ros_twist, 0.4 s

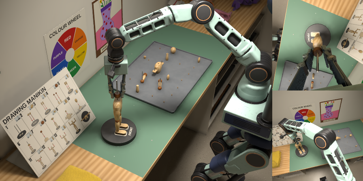R 526 342 256, 0 -1 -100, 82 57 0, 29. Base. Camera -173 1364 1339, 38 -65 -65, -86 -51 0

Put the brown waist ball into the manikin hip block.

twist: {linear: {x: 0.000, y: 0.000, z: -0.040}, angular: {x: 0.00, y: 0.00, z: 0.00}}
gripper: {position: 0.000}
cmd_vel: {linear: {x: 0.000, y: 0.000}, angular: {z: 0.000}}
